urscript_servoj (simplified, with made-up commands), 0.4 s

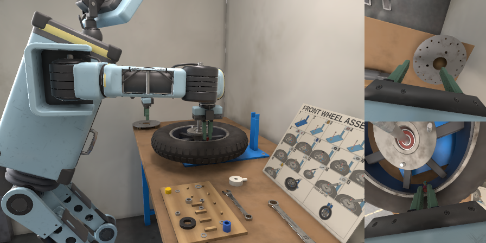R joints 113 18 -95 89 87 -84 168, 513 -46 131, 0 0 -100, 99 -11 1, 11. L joints 100 95 -92 101 84 -73 7, 354 595 86, -1 6 -100, 1 100 6, 78. Torso joints 419. Base. Camera 158 -994 449, 25 94 -25, 97 -26 -2
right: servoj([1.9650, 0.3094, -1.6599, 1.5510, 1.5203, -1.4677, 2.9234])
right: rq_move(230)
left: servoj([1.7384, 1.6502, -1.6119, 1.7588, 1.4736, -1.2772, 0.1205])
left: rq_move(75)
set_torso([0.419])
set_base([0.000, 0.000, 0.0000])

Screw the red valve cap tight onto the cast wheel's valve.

right: servoj([1.9648, 0.3094, -1.6596, 1.5511, 1.5196, -1.4682, 2.9258])
right: rq_move(207)
set_base([0.000, 0.000, 0.0004])
